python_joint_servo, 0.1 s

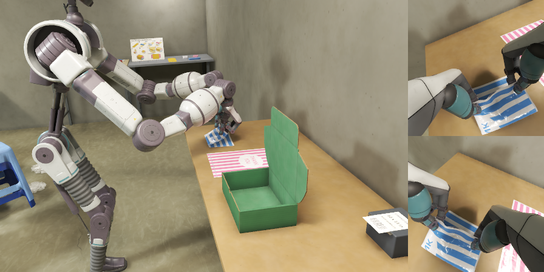R joints 56 15 -36 85 37 -96 40, 721 -25 63, -46 19 -87, 88 2 -47, 0, tips 21 50 155, 25 68 156, 9 55 81. L joints 56 25 -38 88 44 -93 42, 718 102 61, -45 -21 -87, -89 -1 46, 0, tips 21 -49 154, 24 -68 156, 9 -55 81. Torso joints 521. Base. Camera 432 -1623 666, 11 93 -36, 99 -14 -5
right.servo_j([0.981, 0.265, -0.624, 1.486, 0.644, -1.680, 0.700])
right.gripper.move(0.000)
right.move_thumb(0.021, 0.050, 0.155)
right.move_index(0.025, 0.068, 0.156)
right.move_middle(0.009, 0.055, 0.081)
left.servo_j([0.983, 0.431, -0.662, 1.540, 0.766, -1.619, 0.730])
left.gripper.move(0.000)
left.move_thumb(0.021, -0.049, 0.154)
left.move_index(0.024, -0.068, 0.156)
left.move_middle(0.009, -0.055, 0.081)
torso.move(0.521)
base.move(0.000, 0.000, 0.000)

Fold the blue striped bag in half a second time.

right.servo_j([1.029, 0.227, -0.623, 1.335, 0.678, -1.685, 0.653])
right.move_thumb(0.022, 0.062, 0.151)
right.move_index(0.026, 0.057, 0.153)
left.servo_j([1.034, 0.381, -0.675, 1.383, 0.798, -1.641, 0.683])
left.move_thumb(0.022, -0.059, 0.152)
left.move_index(0.025, -0.058, 0.153)
left.move_middle(0.009, -0.055, 0.082)
